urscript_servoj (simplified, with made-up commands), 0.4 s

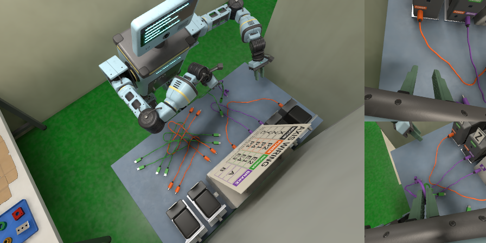R joints 118 9 -76 107 85 -69 25, 388 147 300, 14 58 -80, 97 -23 0, 6. L joints 94 90 -75 117 79 -60 21, 467 454 152, 47 -8 -88, -17 -99 0, 31. Torso joints 441. Base. Camera 807 -381 1198, -37 23 -90, 64 76 -7
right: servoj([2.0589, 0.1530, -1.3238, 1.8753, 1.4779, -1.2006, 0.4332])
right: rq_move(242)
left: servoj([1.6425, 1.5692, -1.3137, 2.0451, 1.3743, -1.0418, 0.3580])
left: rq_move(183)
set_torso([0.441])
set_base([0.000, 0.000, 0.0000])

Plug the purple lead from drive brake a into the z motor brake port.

right: servoj([2.0263, 0.3095, -1.3769, 1.9780, 1.4684, -1.2114, 0.4334])
right: rq_move(255)
left: servoj([1.6446, 1.5696, -1.3116, 2.0459, 1.3752, -1.0444, 0.3581])
